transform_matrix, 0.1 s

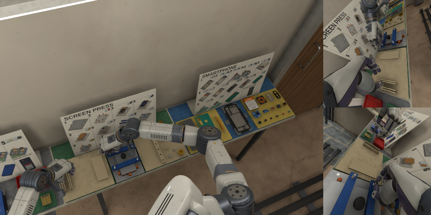R 543 61 52, 1 4 -100, 21 98 4, 3, tips 17 34 106, 18 58 108, 7 45 65, -10 42 58, -22 41 52. L 479 266 118, 0 0 -100, -57 82 0, 26, tips 15 -26 124, 24 -68 125, 7 -67 125, -10 -41 66, -21 -39 59. Base. Camera -12 158 1404, 44 -27 -86, -40 -91 8
right matrix: -0.977 0.213 0.010 0.543 0.213 0.976 0.038 0.061 -0.002 0.039 -0.999 0.052; gripper: 0.003; thumb: 0.017 0.034 0.106; index: 0.018 0.058 0.108; middle: 0.007 0.045 0.065; ring: -0.010 0.042 0.058; little: -0.022 0.041 0.052
left matrix: -0.819 -0.574 -0.003 0.479 -0.574 0.819 0.000 0.266 0.003 0.001 -1.000 0.118; gripper: 0.026; thumb: 0.015 -0.026 0.124; index: 0.024 -0.068 0.125; middle: 0.007 -0.067 0.125; ring: -0.010 -0.041 0.066; little: -0.021 -0.039 0.059
base: 0.000 0.000 0.000

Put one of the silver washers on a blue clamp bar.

right matrix: -0.977 0.213 0.011 0.544 0.213 0.976 0.038 0.062 -0.002 0.039 -0.999 0.052; gripper: 0.000; thumb: 0.018 0.036 0.105; index: 0.019 0.053 0.106; ring: -0.011 0.043 0.058; little: -0.021 0.042 0.052
left matrix: -0.819 -0.574 -0.003 0.479 -0.574 0.819 0.000 0.265 0.003 0.002 -1.000 0.118; ring: -0.010 -0.041 0.065
